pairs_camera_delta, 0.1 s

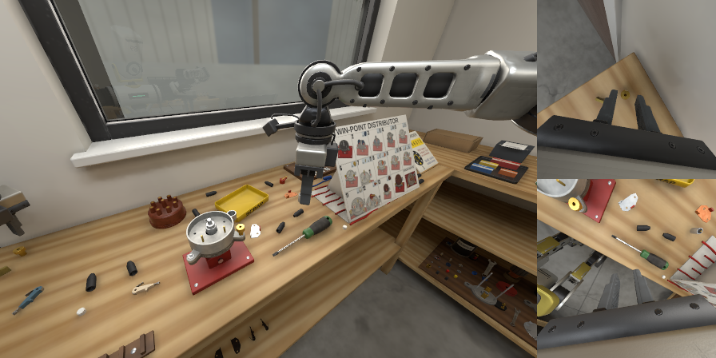R 80 32 385, 0 86 51, 25 -50 83, 25. L -640 142 437, -30 78 55, 22 -50 84, 32. Base. Head -18 31. Camera 414, 0 -86 -51

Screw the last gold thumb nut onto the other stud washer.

R: position x=+0 y=+0 z=+0 | L: position x=+0 y=+9 z=+5 | base forward=+0 left=+0 turn_left=+0.0
